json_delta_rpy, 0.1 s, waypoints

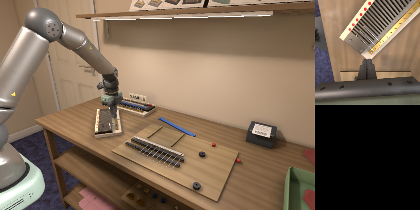R 541 -17 914, 0 0 -100, 99 10 0, 1. Base. Camera -67 -711 1343, 76 52 -38, 57 -82 0

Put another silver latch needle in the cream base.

{"arm": {"position": {"x": 1.3, "y": 66.9, "z": 2.1}, "rotation": {"roll": 0.6, "pitch": -0.2, "yaw": 29.9}, "grip": 0.00}, "base": {"forward": 0.0, "left": -0.5, "turn_left": 0.0}}
